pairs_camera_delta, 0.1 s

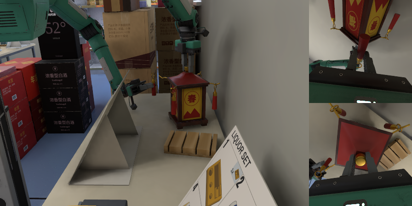R 144 -148 1182, 5 94 34, 61 24 -76, 27. L -9 -86 1310, 79 -13 -59, 53 -32 78, 16. Base. Camera 528, -4 -94 -35

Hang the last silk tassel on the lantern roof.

R: position x=-1 y=+0 z=+0 rotation rx=-0.1 ry=+0.1 rz=-0.1 grip=-27 | L: position x=+4 y=+0 z=-3 rotation rx=+0.1 ry=-0.2 rz=+0.0 grip=-16 | base forward=+0 left=+0 turn_left=+0.0
